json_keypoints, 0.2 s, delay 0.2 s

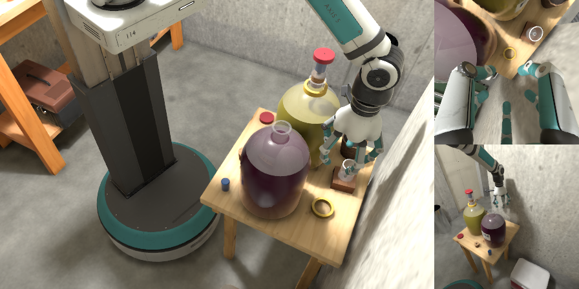R 705 145 272, 3 -8 -100, 99 -9 3, 73, tips 0 -45 147, 43 -14 146, 27 36 147, -26 36 147, -43 -14 146. Base. Camera 863 -427 964, -45 43 -78, 70 71 -1
{"arm": {"points": [701.3, 154.6, 391.5, 658.1, 149.8, 270.3, 751.2, 141.0, 273.5], "thumb": [0.0, -44.8, 147.1], "index": [43.0, -13.8, 146.2], "middle": [26.9, 36.2, 147.0], "ring": [-26.1, 36.0, 147.0], "little": [-43.0, -13.7, 146.2]}, "base": [0.0, 0.0, 0.000]}

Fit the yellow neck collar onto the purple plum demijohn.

{"arm": {"points": [707.2, 169.3, 356.7, 661.5, 171.8, 236.4, 753.4, 155.4, 237.4], "thumb": [0.0, -44.6, 147.1], "index": [42.5, -13.5, 146.1], "middle": [26.4, 36.5, 147.0], "ring": [-26.5, 36.5, 147.0], "little": [-42.5, -13.5, 146.1]}, "base": [-0.1, -0.1, 0.000]}
